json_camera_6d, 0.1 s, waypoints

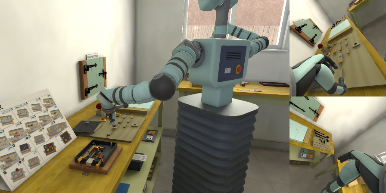R 495 -362 1586, -2 96 26, -60 -22 77, 81, tips 13 -10 103, 18 89 104, 3 90 105. L -155 144 1016, 11 95 29, 25 25 -93, 17, tips 14 -19 91, 14 -60 91, 5 -36 62. Base. Camera 478, 2 -96 -27
{"right": {"position": [0.495, -0.362, 1.586], "rotation": [-0.797, 0.141, -0.587, -0.603, -0.221, 0.766], "gripper": 0.081, "thumb": [0.013, -0.010, 0.103], "index": [0.018, 0.089, 0.104], "middle": [0.003, 0.090, 0.105]}, "left": {"position": [-0.155, 0.144, 1.016], "rotation": [0.961, -0.176, 0.213, 0.253, 0.254, -0.934], "gripper": 0.017, "thumb": [0.014, -0.019, 0.091], "index": [0.014, -0.060, 0.091], "middle": [0.005, -0.036, 0.062]}, "base": [0.000, 0.000, 0.000]}

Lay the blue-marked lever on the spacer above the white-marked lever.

{"right": {"position": [0.495, -0.361, 1.587], "rotation": [-0.797, 0.142, -0.587, -0.603, -0.224, 0.765], "gripper": 0.081, "thumb": [0.013, -0.010, 0.103], "index": [0.018, 0.089, 0.104], "middle": [0.003, 0.090, 0.105]}, "left": {"position": [-0.155, 0.136, 1.045], "rotation": [0.855, -0.246, 0.457, 0.510, 0.231, -0.829], "gripper": 0.017, "thumb": [0.013, -0.019, 0.090], "index": [0.014, -0.060, 0.091], "middle": [0.005, -0.036, 0.062]}, "base": [0.000, 0.000, 0.000]}
